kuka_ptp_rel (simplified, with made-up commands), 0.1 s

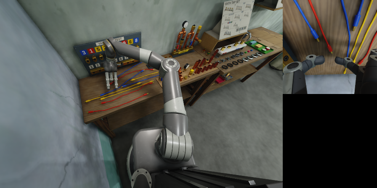R joints 15 80 93 78 -99 101 -163, 615 348 66, -12 28 -95, -96 -26 5, 28, tips 0 -27 158, 30 123 159, 0 24 160, -30 124 157. Torso joints 634. Base. Camera 11 149 692, 56 -6 -83, -11 -99 0

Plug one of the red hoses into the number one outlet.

PTP_REL {A1 0.09, A2 0.19, A3 -0.14, A4 0.25, A5 -0.01, A6 -0.33, A7 0.21}
GRIP(27.6)
